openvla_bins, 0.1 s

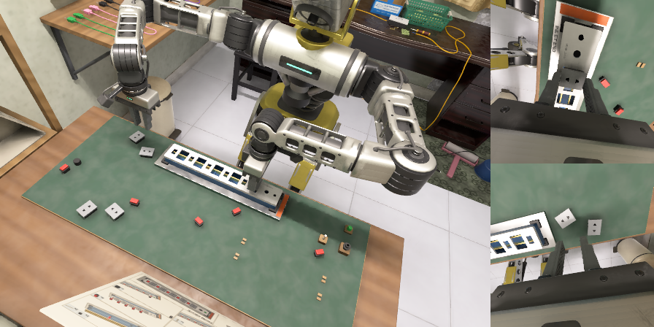R -295 -116 830, -11 61 78, -91 -38 18, 27. L 28 47 795, -10 62 78, -41 68 -60, 39. Base. Camera 728, 11 -62 -78

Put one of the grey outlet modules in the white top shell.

128 128 128 128 128 128 62 128 128 128 128 128 128 67 128 128 128
